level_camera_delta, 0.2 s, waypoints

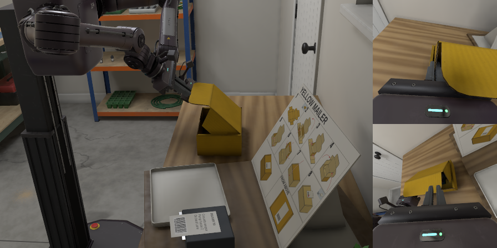R -25 494 1245, 67 69 27, -10 45 -89, 7. L 66 618 1432, 85 52 -9, -9 -4 -100, 2. Base. Camera 728, -2 44 90, 100 5 0

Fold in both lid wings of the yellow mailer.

R514500551503499503493 L502501501500500500498 B500500500
